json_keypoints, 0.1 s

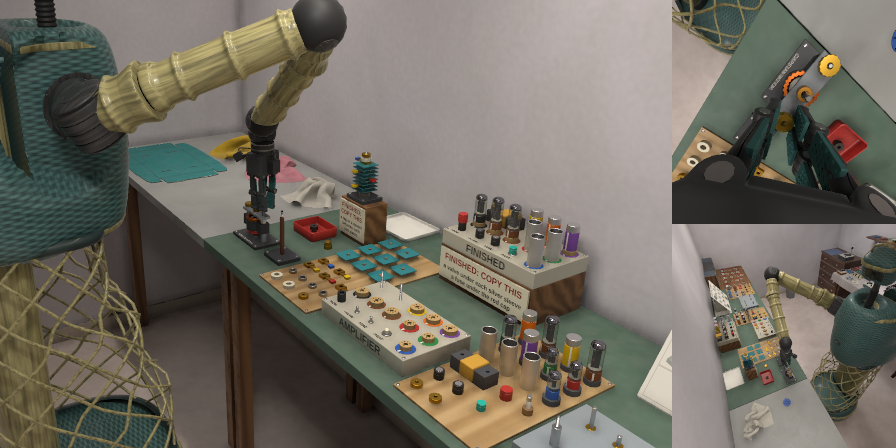R 533 -112 127, -1 1 -100, 92 39 0, 20. Base. Camera -321 -1737 819, 52 77 -38, 83 -55 2
{"arm": {"points": [534.3, -112.3, 246.8, 515.3, -119.4, 126.9, 551.6, -103.9, 126.7]}, "base": [0.0, 0.0, 0.000]}

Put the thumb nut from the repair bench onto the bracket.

{"arm": {"points": [534.5, -112.8, 244.1, 519.0, -118.3, 124.1, 548.2, -105.9, 124.0]}, "base": [0.2, 0.0, 0.000]}
